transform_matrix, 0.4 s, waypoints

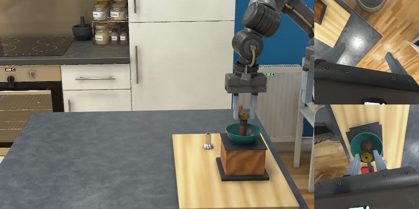R 406 -342 1105, 1 0 -100, 92 -38 0, 37. L 457 26 1259, 0 0 -100, 0 100 0, 110. Camera 1205 770 1623, -40 -85 -34, -90 43 -2
right matrix: 0.382 0.924 0.007 0.406 0.924 -0.382 0.005 -0.342 0.007 0.005 -1.000 1.105; gripper: 0.037
left matrix: -1.000 -0.001 0.000 0.457 -0.001 1.000 0.000 0.026 0.000 0.000 -1.000 1.259; gripper: 0.110

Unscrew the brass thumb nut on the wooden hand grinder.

right matrix: 0.982 0.190 0.005 0.406 0.190 -0.982 0.006 -0.342 0.006 -0.005 -1.000 1.104
left matrix: -1.000 0.000 0.000 0.457 0.000 1.000 0.000 0.026 0.000 0.000 -1.000 1.259
